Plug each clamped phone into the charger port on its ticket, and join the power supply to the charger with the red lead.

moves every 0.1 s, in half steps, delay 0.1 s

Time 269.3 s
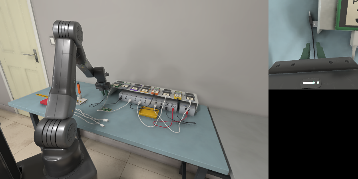C523 R447621496507594533598500478019e427502411

hold
R501502498
hold
R501500498500500500481
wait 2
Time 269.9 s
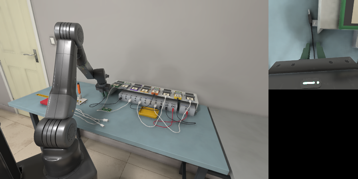C523 R447623496507594533598500478019e427503413

hold
hold
hold
hold
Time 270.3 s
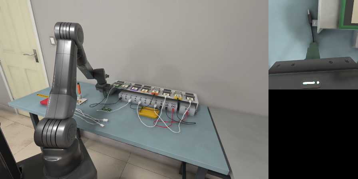C523 R447623496507594533598500478000e427503413

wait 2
R488496501500498500500
R474492502500494500500
R460488506500490500500
R451488508500486500500
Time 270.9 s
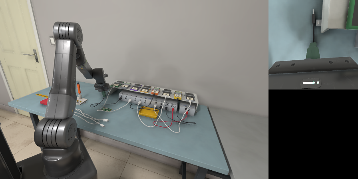C523 R443623497506594533598500481000e426503413

R451492508502486501500
R452496509502486501500
R459502510500488500500
R463506510500488500500
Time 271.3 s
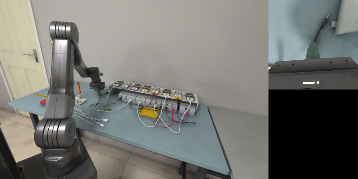C523 R433622499503594534600500491000e422503412

R468506508500490500500
R474506507500492500524
R485504503
R496500500
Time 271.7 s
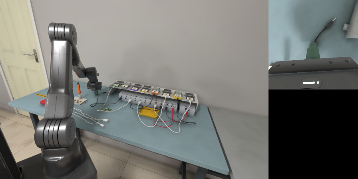C523 R426623501501594534600500498000e419504414

hold
hold
hold
hold
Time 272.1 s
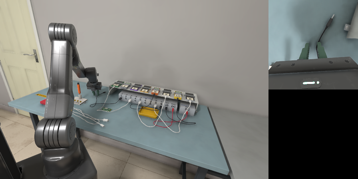C523 R426623501501594534600500498024e419504415

hold
R501496498
R502482501
R503468506502502501500
R509464518502506501500
R514468533503512499500
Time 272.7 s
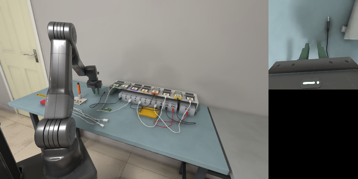C523 R427619502501594535600500497024e419503413

R518476548505520498500
R520482556507524499500
R519486546504520500500
R514488533503514499500
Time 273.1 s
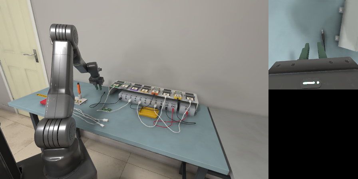C523 R430614513506593537598500483024e419505416

R508492515
R503498504503502499500
hold
hold
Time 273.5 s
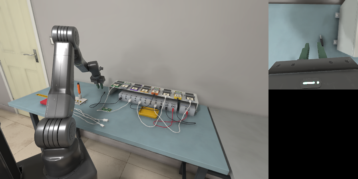C523 R432613516509592538598500478024e420507418

R510508498500502500521
R521520500
R522532501500502500500
R520534501500502500500
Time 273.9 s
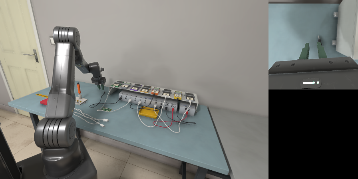C523 R435616517509592538597500477035e420508420

R513526498500502500500
R505518498
R499512497
R499510497
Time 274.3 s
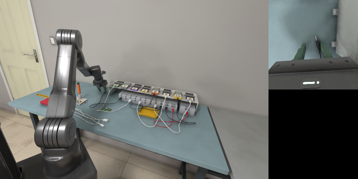C523 R437622517509592537597500476045e421510423

hold
hold
R501498498500500500460
R501500498500500500460
R500500500500500500460
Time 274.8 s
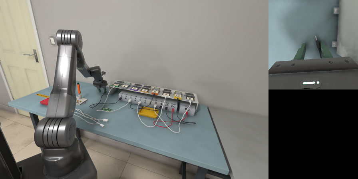C523 R437623517509592538597500476045e421511424

R498498499500500500461
hold
hold
hold
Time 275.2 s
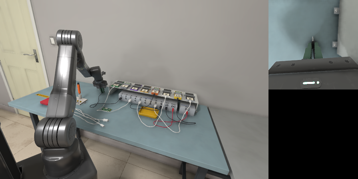C523 R437623517509592537597500476008e421511424

R501498498
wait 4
R501484498
R500466496
R502444488
R506428476
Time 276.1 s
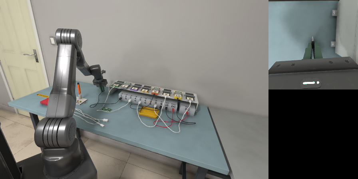C523 R437619516509592537597500476008e421509422

R511414458500502500500
R514404444500504500500
R518400435
R525402432500502500500
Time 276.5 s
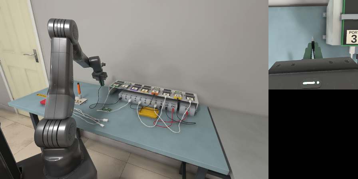C523 R439600507510592538597500475008e423500409

R538420428500504500500
R554440427
R572472427498504499500
R586500428498506499500
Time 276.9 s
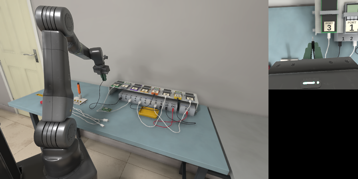C523 R449585492510592538596500473008e426492389

R594524434500506500500
R594538441500506500500
R587542451
R574538462498504499500
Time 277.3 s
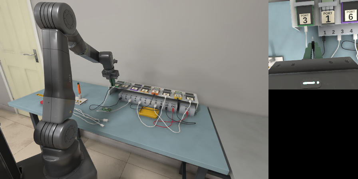C523 R468590479512592537595501469008e431490383

R558534488
R545530513
R529522522
R514512521
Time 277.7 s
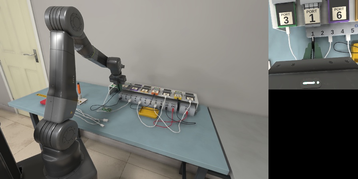C523 R480598478512592536595500468008e436492388

R506506514
R502502508
R501500503
hold
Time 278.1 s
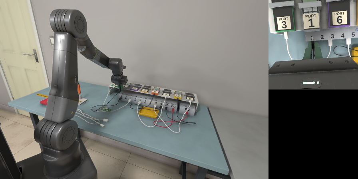C523 R481599481513592536595500468008e437493392

hold
R502498505
R504498514
R507500517
R506500514
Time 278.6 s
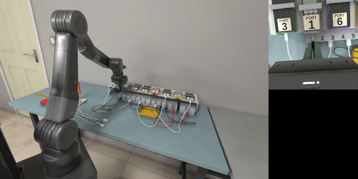C523 R482599482513592536595500468008e438494393

R505498512
R505496512
R505498512502500501500
R506498514
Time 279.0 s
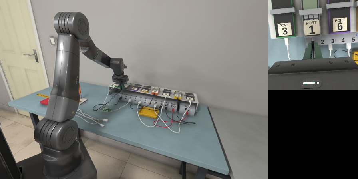C523 R483599485512593536595500468008e439495396

hold
R503498511
hold
hold
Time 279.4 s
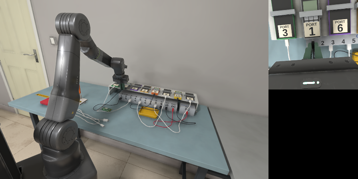C523 R483599486512593535595500467008e439496397

R506498514506500497500
R508498520508500498500
R510498528509500496500
R511498531511500497500
